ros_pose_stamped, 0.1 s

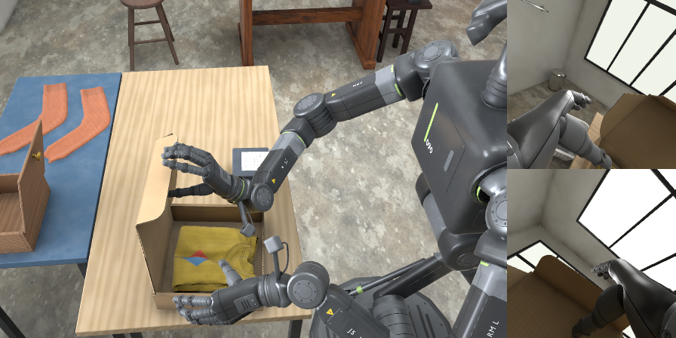R 645 -12 330, 100 2 7, -8 8 99, 96, tips 15 -12 123, 21 106 124, 4 106 125, -13 107 122, -28 104 102. L 580 198 246, 60 -65 -46, -73 -68 0, 96, tips 15 12 123, 21 -106 124, 4 -106 125, -13 -107 122, -28 -104 102. Base. Camera 509 689 1088, -4 -69 -73, -100 7 0
right_pose: {position: {x: 0.6449, y: -0.0117, z: 0.3301}, orientation: {x: 0.454, y: 0.506, z: 0.503, w: 0.533}}
right_gripper: {position: 0.0960}
right_thumb: {thumb_x: 0.0149, thumb_y: -0.0119, thumb_z: 0.1229}
right_index: {index_x: 0.0212, index_y: 0.1056, index_z: 0.1243}
right_middle: {middle_x: 0.0042, middle_y: 0.1065, middle_z: 0.1254}
right_ring: {ring_x: -0.0125, ring_y: 0.1066, ring_z: 0.1219}
right_little: {little_x: -0.0279, little_y: 0.1043, little_z: 0.1022}
left_pose: {position: {x: 0.5803, y: 0.1981, z: 0.2462}, orientation: {x: 0.784, y: -0.341, z: 0.475, w: 0.210}}
left_gripper: {position: 0.0960}
left_thumb: {thumb_x: 0.0154, thumb_y: 0.0123, thumb_z: 0.1230}
left_index: {index_x: 0.0210, index_y: -0.1057, index_z: 0.1241}
left_middle: {middle_x: 0.0039, middle_y: -0.1059, middle_z: 0.1254}
left_ring: {ring_x: -0.0128, ring_y: -0.1071, ring_z: 0.1218}
left_little: {little_x: -0.0279, little_y: -0.1039, little_z: 0.1025}
base: {forward: 0.0000, left: 0.0000, turn_left: 0.000}

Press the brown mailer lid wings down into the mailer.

right_pose: {position: {x: 0.6237, y: -0.0153, z: 0.3336}, orientation: {x: 0.474, y: 0.499, z: 0.511, w: 0.515}}
right_thumb: {thumb_x: 0.0149, thumb_y: -0.0123, thumb_z: 0.1235}
right_index: {index_x: 0.0211, index_y: 0.1054, index_z: 0.1244}
right_middle: {middle_x: 0.0043, middle_y: 0.1067, middle_z: 0.1254}
right_ring: {ring_x: -0.0125, ring_y: 0.1066, ring_z: 0.1220}
right_little: {little_x: -0.0279, little_y: 0.1045, little_z: 0.1023}
left_pose: {position: {x: 0.5803, y: 0.1980, z: 0.2462}, orientation: {x: 0.784, y: -0.341, z: 0.475, w: 0.209}}
left_thumb: {thumb_x: 0.0156, thumb_y: 0.0124, thumb_z: 0.1232}
left_index: {index_x: 0.0210, index_y: -0.1060, index_z: 0.1246}
left_middle: {middle_x: 0.0039, middle_y: -0.1068, middle_z: 0.1253}
left_ring: {ring_x: -0.0127, ring_y: -0.1071, ring_z: 0.1218}
left_little: {little_x: -0.0273, little_y: -0.1044, little_z: 0.1021}
base: {forward: 0.0001, left: 0.0001, turn_left: 0.000}
